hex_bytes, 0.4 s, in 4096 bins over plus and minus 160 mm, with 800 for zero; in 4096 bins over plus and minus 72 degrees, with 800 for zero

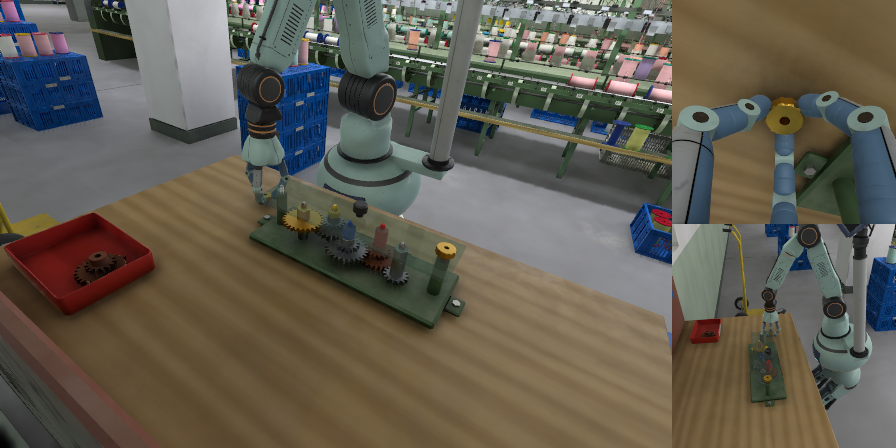R -139 424 745, 0 100 0, 79 0 -62, 26, tips 0 -20 146, 19 11 146, -18 11 147. Base. Camera 446, 4 55 83, 100 -8 0

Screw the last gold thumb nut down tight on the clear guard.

79F8CA5068017FD549EC58008157F07E07F87F28177EA7ED800800800
